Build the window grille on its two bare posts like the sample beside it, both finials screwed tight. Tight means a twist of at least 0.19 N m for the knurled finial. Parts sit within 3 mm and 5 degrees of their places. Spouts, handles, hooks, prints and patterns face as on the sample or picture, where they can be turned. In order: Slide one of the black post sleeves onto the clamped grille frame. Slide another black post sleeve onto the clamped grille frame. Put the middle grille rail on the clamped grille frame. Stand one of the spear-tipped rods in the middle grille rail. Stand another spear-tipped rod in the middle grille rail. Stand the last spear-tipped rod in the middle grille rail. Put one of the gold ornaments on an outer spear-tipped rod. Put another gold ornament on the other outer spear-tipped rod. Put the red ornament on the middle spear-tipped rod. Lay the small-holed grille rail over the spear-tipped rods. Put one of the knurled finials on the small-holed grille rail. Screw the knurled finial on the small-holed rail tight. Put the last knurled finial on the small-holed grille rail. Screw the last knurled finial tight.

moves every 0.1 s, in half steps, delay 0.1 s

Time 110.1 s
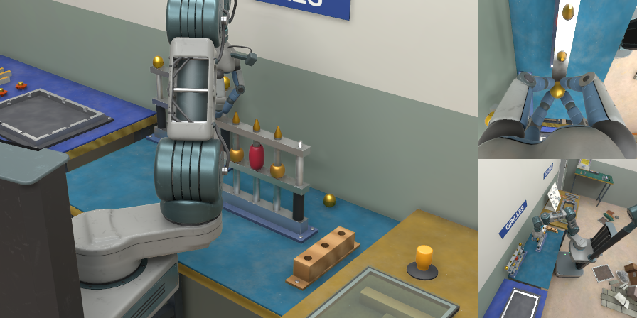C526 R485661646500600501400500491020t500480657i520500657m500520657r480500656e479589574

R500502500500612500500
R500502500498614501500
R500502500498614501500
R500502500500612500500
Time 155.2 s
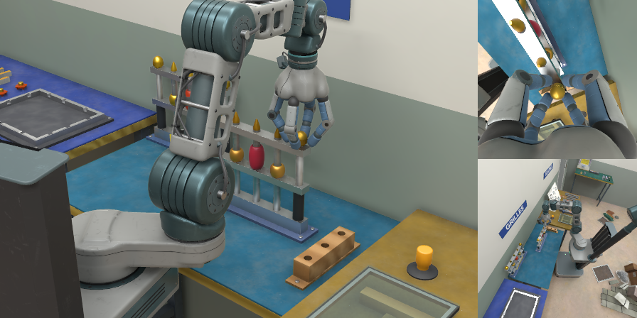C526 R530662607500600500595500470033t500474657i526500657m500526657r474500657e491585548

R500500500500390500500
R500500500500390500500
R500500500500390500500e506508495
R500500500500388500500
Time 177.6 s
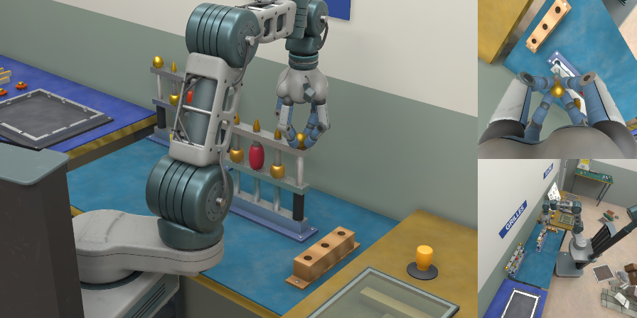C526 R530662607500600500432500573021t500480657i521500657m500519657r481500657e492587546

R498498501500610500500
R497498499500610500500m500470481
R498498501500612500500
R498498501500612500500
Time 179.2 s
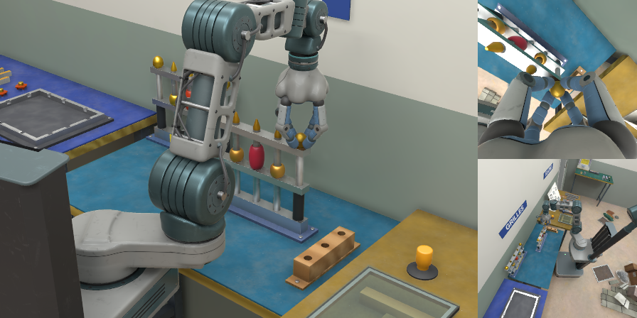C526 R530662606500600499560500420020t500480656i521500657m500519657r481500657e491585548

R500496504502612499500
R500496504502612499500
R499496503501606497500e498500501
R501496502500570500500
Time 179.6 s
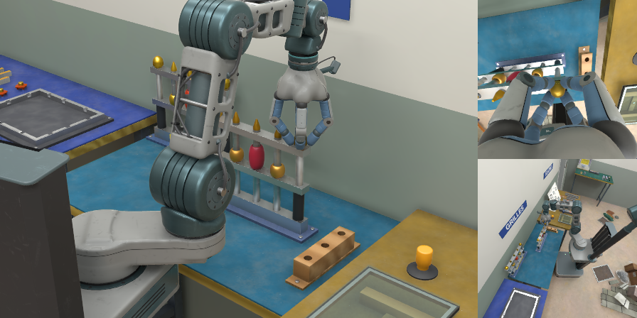C526 R530662607500600500485500401021t500480656i521500657m500520657r481500657e489584549

hold
R502498499500508500500
Rt500519490i467500479m500468480
hold
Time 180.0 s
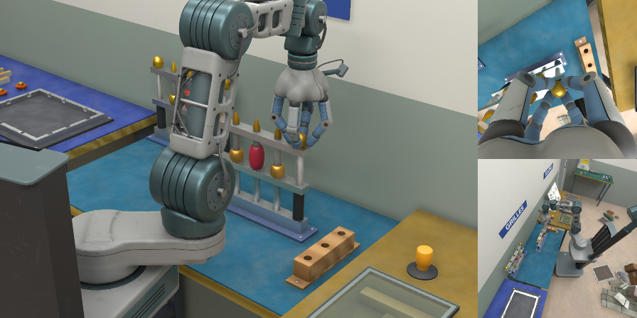C526 R530662607500600500466500406021t500481656i522500657m500521657r482500657e490584549

Rt500514493i474500486m500475486r522500487
R502496499t500505498i491500496m500491496r508500496
R502494499t500499500i501500500m500501500r499500500
Rt500497500i503500500m500503500r497500500
R500490500t500495500i505500500m500504500r496500500
R497472499t500490500i509500500m500510499r489500499
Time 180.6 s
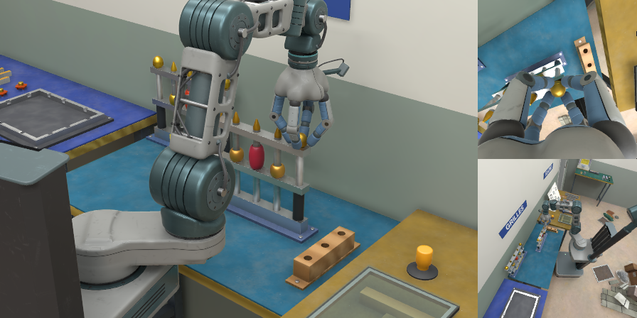C526 R530661607500600500465500406026t500478657i524500658m500523658r479500658e490584549

R494452496500498500500i507500500m500508500r489500500
R482438491500492500500t500495501i504500500r493500500
R466438486500486500500t500494501i505500500m500506500r494500500
R448450477500478500500t500492501i508500500m500508500r492500500
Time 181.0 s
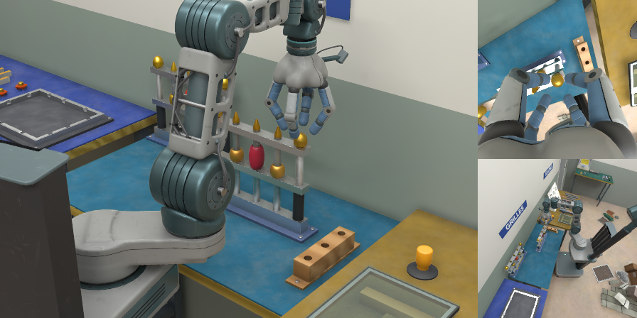C526 R528652606500600500467500406043t500469657i531500658m500531658r469500657e487583546

R437464469498472501500t500493500
R440476470498474501500
R452484475498478501500
R470492486
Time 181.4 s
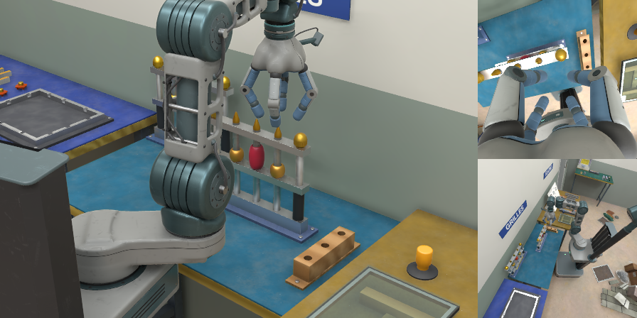C526 R517644600501600500484500401059t500461657i539500658m500539658r461500657e481582538

R491496496501496502500
R500500500
hold
hold
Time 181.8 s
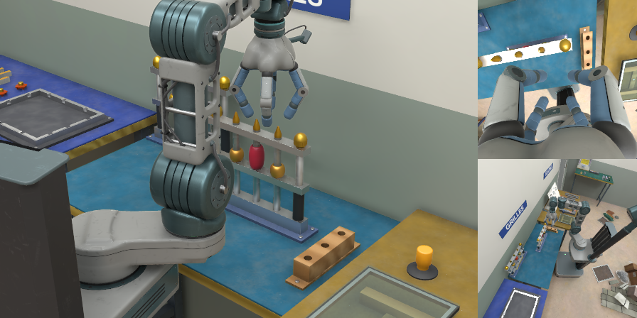C526 R513643598500600501489501401059t500461657i539500658m500539658r461500657e479581535

hold
hold
hold
hold
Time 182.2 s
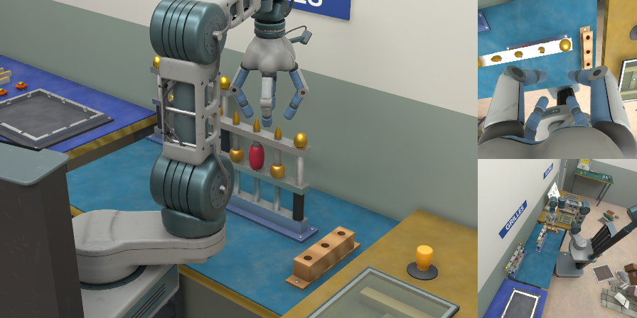C526 R513643598500600500489500401059t500461657i539500658m500539658r461500657e479581535

hold
hold
hold
hold
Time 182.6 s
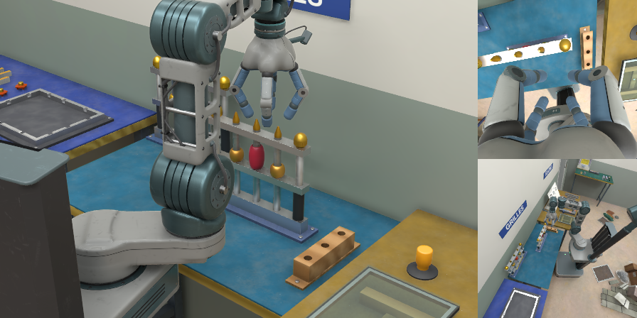C526 R513643598500600500489500401059t500461657i539500658m500539658r461500657e479581535

done
